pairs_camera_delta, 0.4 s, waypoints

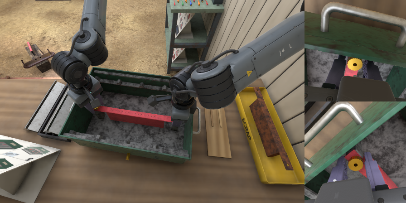R -218 16 589, 1 51 86, 63 -67 39, 34. L 89 62 560, 1 51 86, -14 85 -51, 34. Base. Camera 640, -1 -51 -86

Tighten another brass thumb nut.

R: position x=+0 y=+0 z=+0 rotation rx=-0.9 ry=-22.6 rz=-37.6 | L: position x=-1 y=+0 z=-1 rotation rx=-0.5 ry=-22.4 rz=-37.2 | base forward=+0 left=+0 turn_left=+0.0
